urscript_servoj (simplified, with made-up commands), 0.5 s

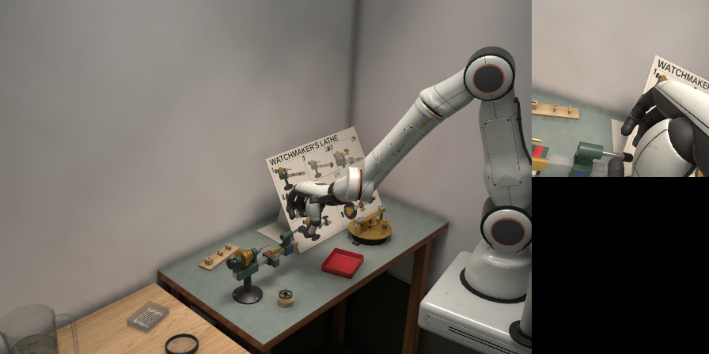R joints -14 9 136 69 -33 -16, 616 59 148, 32 5 -94, 85 -45 27, 22, tips 24 36 155, 24 97 157, 9 62 105, -14 57 94, -30 55 84. Torso joints 517. Camera -179 1292 978, 54 -73 -42, -81 -59 0
servoj([-0.2435, 0.1583, 2.3790, 1.1966, -0.5729, -0.2803])
rq_move(213)
set_thumb([0.024, 0.036, 0.155])
set_index([0.024, 0.097, 0.157])
set_middle([0.009, 0.062, 0.105])
set_ring([-0.014, 0.057, 0.094])
set_little([-0.030, 0.055, 0.084])
set_torso([0.517])

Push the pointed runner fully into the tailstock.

servoj([-0.2447, 0.1028, 2.3901, 1.2699, -0.5476, -0.3765])
set_thumb([0.024, 0.035, 0.154])
set_ring([-0.014, 0.057, 0.093])
